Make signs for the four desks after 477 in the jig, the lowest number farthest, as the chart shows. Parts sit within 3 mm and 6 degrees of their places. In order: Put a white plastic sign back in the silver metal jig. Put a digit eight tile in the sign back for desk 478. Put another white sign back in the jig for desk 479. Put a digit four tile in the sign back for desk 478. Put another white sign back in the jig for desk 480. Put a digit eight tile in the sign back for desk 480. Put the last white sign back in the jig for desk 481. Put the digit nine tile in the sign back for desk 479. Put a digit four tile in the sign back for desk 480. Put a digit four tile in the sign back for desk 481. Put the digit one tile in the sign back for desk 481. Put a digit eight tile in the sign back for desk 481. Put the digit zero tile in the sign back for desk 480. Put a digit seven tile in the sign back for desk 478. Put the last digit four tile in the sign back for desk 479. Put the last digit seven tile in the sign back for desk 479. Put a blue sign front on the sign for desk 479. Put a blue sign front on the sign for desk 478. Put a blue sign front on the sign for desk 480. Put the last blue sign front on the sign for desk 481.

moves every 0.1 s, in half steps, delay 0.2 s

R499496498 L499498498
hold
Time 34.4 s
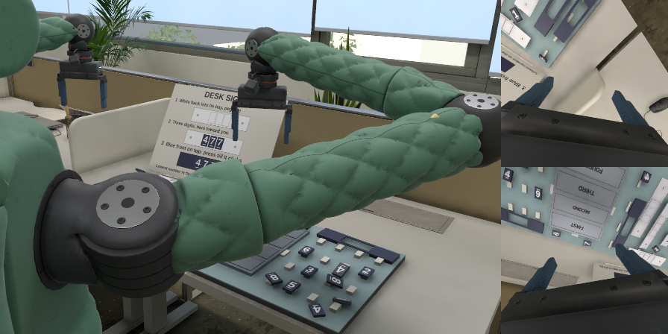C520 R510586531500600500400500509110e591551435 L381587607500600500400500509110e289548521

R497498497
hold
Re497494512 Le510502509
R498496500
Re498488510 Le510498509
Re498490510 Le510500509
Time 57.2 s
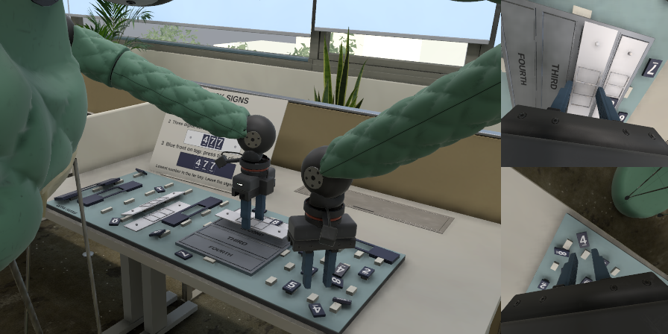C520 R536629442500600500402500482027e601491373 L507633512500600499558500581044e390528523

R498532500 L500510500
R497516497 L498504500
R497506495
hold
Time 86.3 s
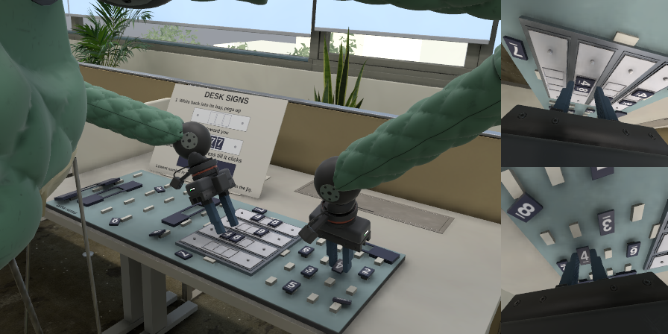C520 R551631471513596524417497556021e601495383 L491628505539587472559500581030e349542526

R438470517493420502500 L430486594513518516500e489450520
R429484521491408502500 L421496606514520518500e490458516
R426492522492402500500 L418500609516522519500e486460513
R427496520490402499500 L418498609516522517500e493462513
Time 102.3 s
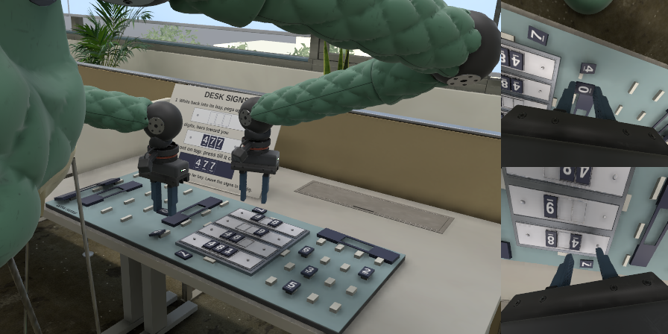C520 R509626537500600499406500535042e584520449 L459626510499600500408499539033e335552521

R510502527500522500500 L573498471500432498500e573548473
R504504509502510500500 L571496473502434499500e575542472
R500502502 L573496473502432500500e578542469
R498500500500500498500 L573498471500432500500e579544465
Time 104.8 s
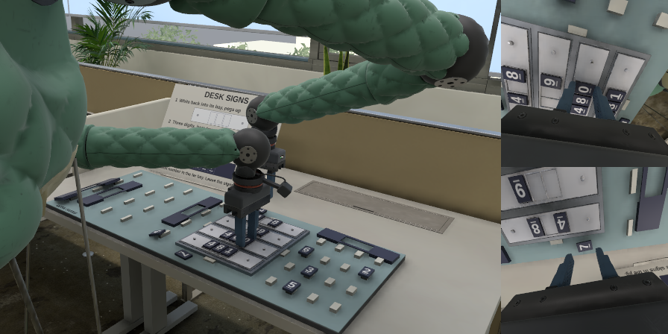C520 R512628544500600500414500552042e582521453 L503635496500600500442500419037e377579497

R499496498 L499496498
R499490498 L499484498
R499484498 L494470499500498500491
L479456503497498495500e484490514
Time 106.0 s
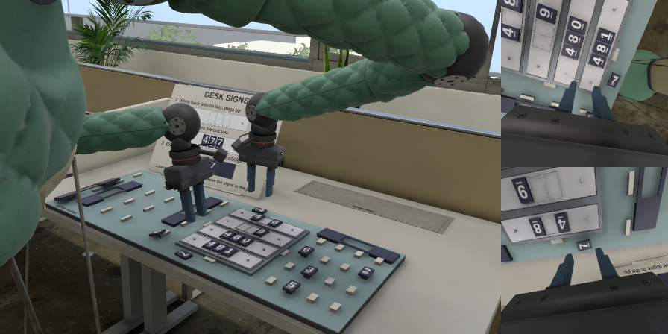C520 R512626544500600500414500552042e582521452 L465625504523596487450500414030e331583497

R499502498 L413500517489494485500e404500471
R499504498 L442500510494496490500
R500504498 L465498508497498495500
L483500502
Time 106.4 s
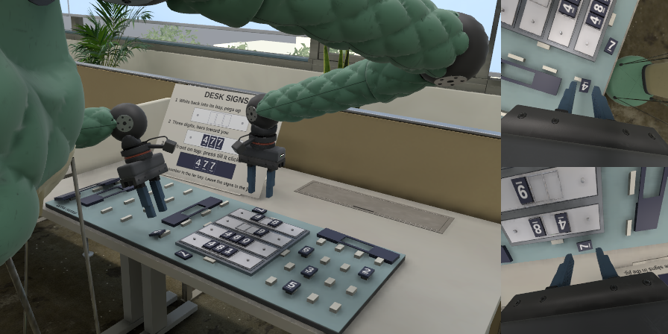C520 R512627544500600500415500552042e582521452 L449625508533593482453500412030e308583490

L494502499498500500500
hold
R496496499 L499500498
hold
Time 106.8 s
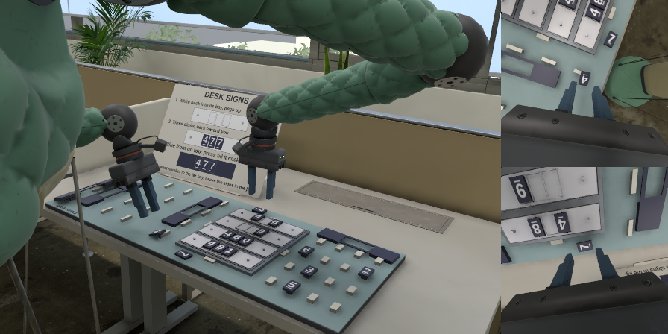C520 R512628544500600500414500552042e582521452 L447626508534592481453499412030e306583489

hold
R499524498502500500500
R499550498
R497552497
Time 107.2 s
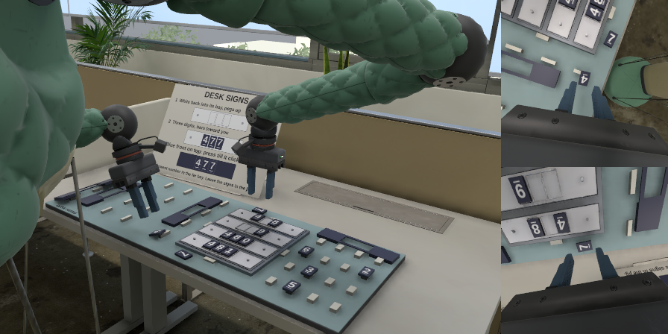C520 R512629545500600500414500552042e582522452 L447626508534592481453499412030e306583489

R496534499
R498516500
R499506498
hold
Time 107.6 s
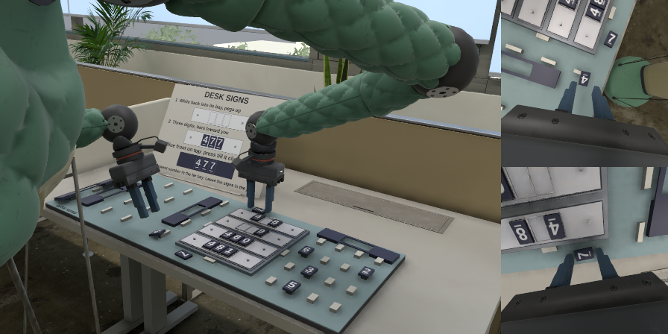C520 R512638545500600500414500552042e580526453 L447626508534592481453499412030e306583489

R499496498500500500487
hold
hold
hold
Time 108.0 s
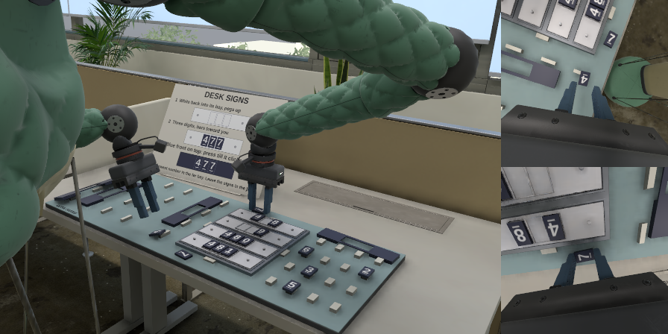C520 R512638544499600500414500552033e580527453 L447626508534592481453499412030e306583489

R498494500500500498494
R499484498
R499470498500498500500e500488506
R501456490500486500500e506480501
R501450482500468500500e510478494
R504452468500440500500e514476487
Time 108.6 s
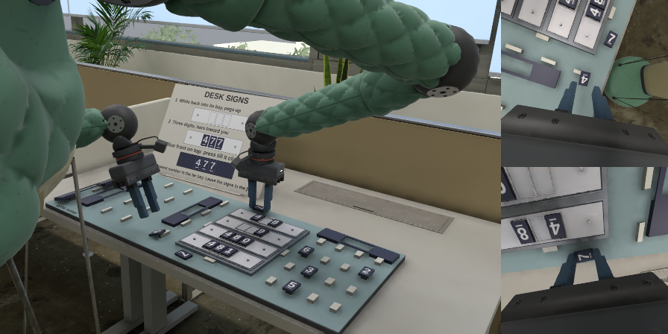C520 R512633544500600500413500549033e581523453 L447626508534592481453499412030e306583489

R507460458500416500500e517472482
R508476453500404500500e515476481
R506490452498402500500e513484483
R506496452500402500500e510486484
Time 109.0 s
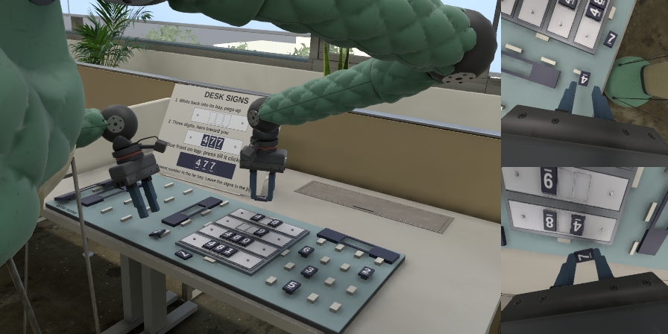C520 R513626538500600501400500505033e586517447 L447626508534592481453499412030e306583489

R506500452500404500500
R507508458500416498500
R505520466500432498500
R502520478500454500500
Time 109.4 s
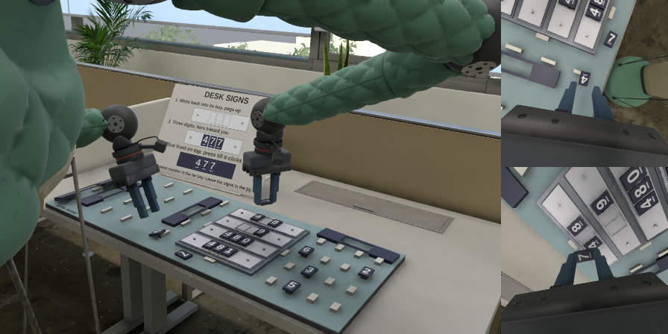C520 R515627527500600500424500435033e589514442 L447626508534592481453499412030e306583489

R500516485500472500500
R500510492500488500500
R499506496
hold
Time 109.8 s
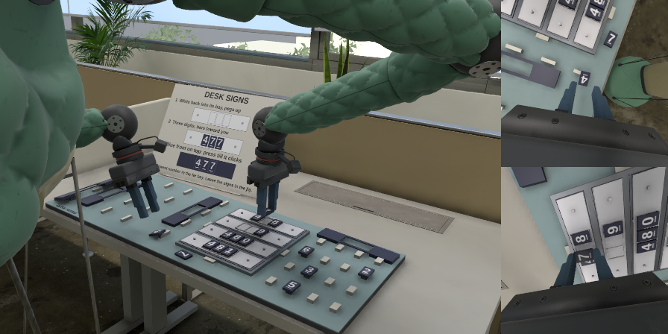C520 R516631524500600500442500419033e589515441 L447626508534592481453499412030e306583489

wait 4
R498496500
hold
hold
hold
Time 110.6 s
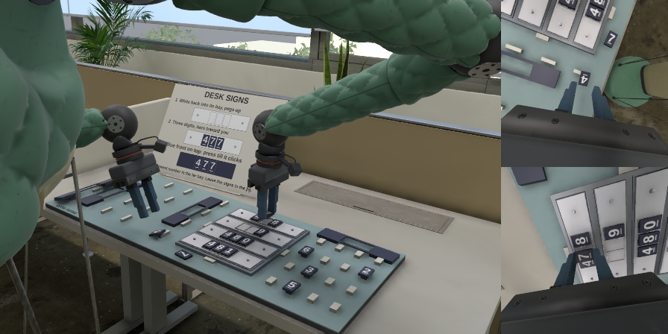C520 R516631524500600500441500419033e589515441 L447626508534592481453499412030e306583489

R497506497500498498500 L510526494499500498500
R497516497 L519554488
R499518498 L518554486499502498500
R500510500 L512530493
R498504500 L505514495
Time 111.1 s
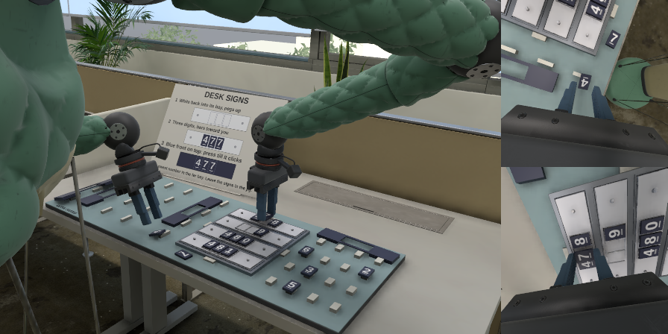C520 R515634524500600500442501418033e588516442 L451634507535592480453499412030e309587487

Re494498515 L501506496
R497498497
R498498500498500500510 L499498498500500500487
R499498498498500500506
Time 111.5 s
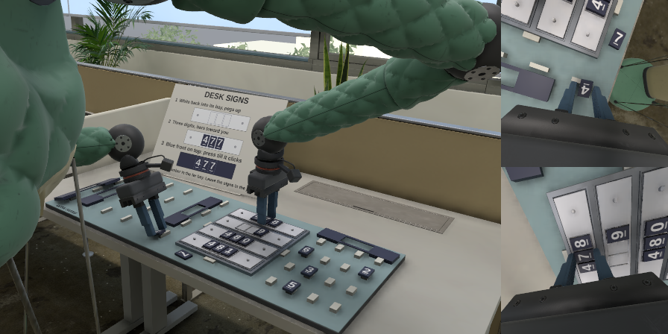C520 R515635524500600500442501418033e588516443 L452637506535592480452499412030e310588486

hold
hold
R498494500 L496496499
R498482500 L492486500500500500494
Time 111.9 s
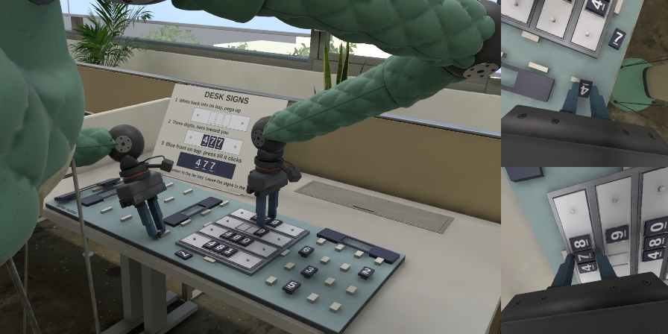C520 R516636524500600500442500418039e588516443 L452637506535592480452499412021e310588486

R497468495500502500503 L491472504
R495458480500512500500 L499460504502506500500e510482525
R492452461500528500500 L510454501503514503500e525476538
R484458428502552500500 L528458503505528505500e551472550
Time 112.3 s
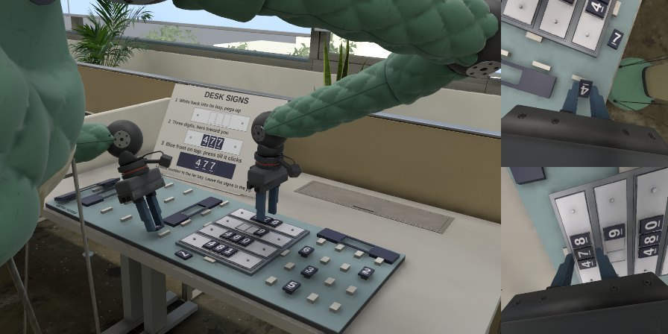C520 R515630523500600500439500421042e589514441 L451632507534592480451499413021e309586488

R476468399500576500500 L542468505504540507500e572468558
R475484382500588500500 L548482506506546508500
R474492384500588500500 L546492508508546508500
R473498380500590500500 L545496510511546507500
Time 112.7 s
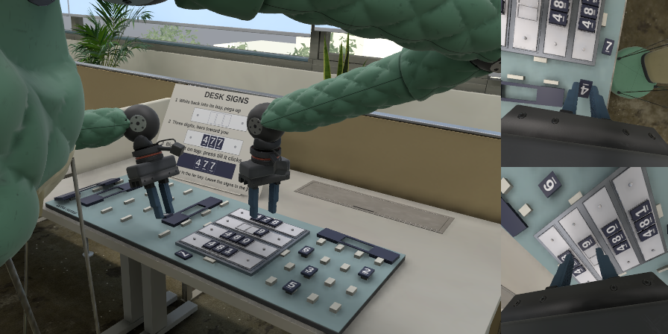C520 R511624501500600500406500465042e594512428 L460626508523594475428499431021e321580498

R473498381500590500500 L546496508511546507500
R473498380500590500500e511496449 L546498508511546505500
R474498386500586500500 L546496508509544504500
R476498399500576500500 L546496506511546505500
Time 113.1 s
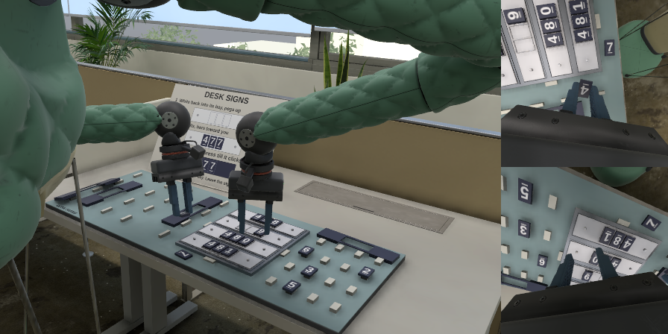C520 R506624480500600501402500520042e597512415 L469626510512597477411500454021e337573506

R481498421500560502500 L546496506512544503500e578464526
R487496445500542502500 L546496508512544501500e575462523
R491498465500526500500 L546498508510546501500e574466519
R494500484498512500500 L546498508511546499500e570468516
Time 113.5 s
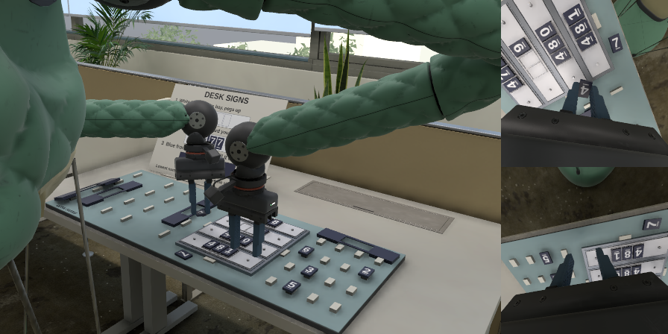C520 R503624463500600501421500561042e599511407 L479626512502598482401499486021e351566512

R497504495 L546496508511546499500
L547494508513546497500
L548496506513544497500
L546496506511544497500
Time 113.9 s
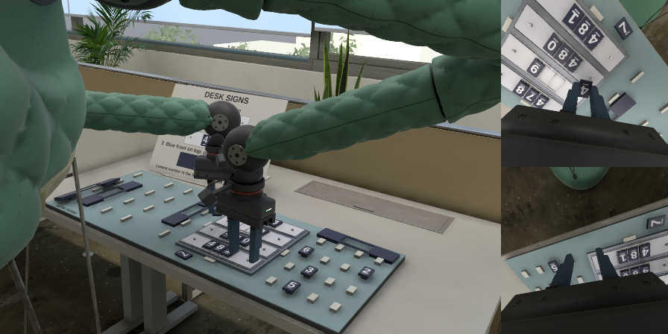C520 R502625461500600500425500566042e599512407 L490626514498600491403500524021e364559515

L544498505509544496500
L538508506510538494500
L530518504508532494500
L520520503505522497500
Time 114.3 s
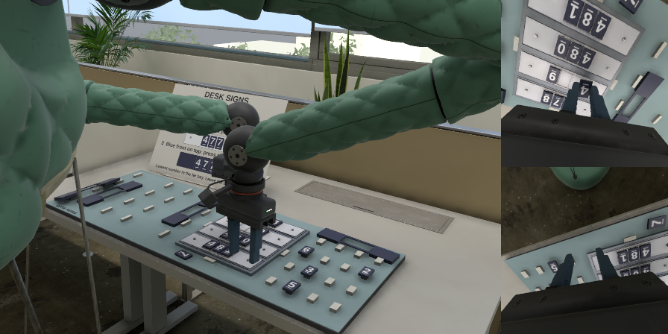C520 R502625461500600500424500565042e599512407 L499628515499600499414500551021e373555516

L512514501502514499500
L504510499e517498496
L499506498
hold
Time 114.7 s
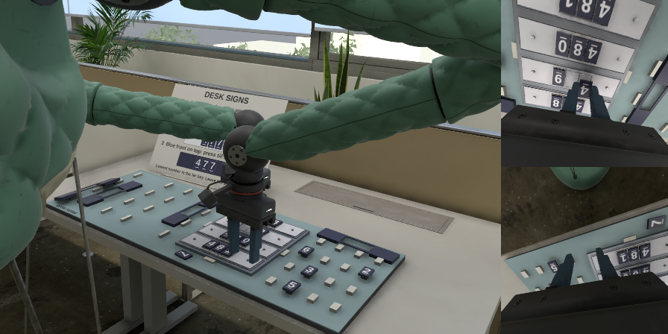C520 R502625461500600500424500565042e599512407 L502631516500600500419500558021e377555515

hold
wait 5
L497506497500500498500
L497516497
L497518497
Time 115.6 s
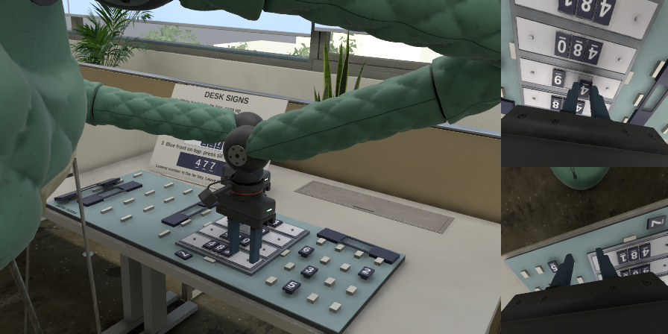C520 R502625461500600500424500565042e599512407 L502631516500600500419500558021e376555515

L499510498
L499506498
L498500500500502500510
L498498500500502500506
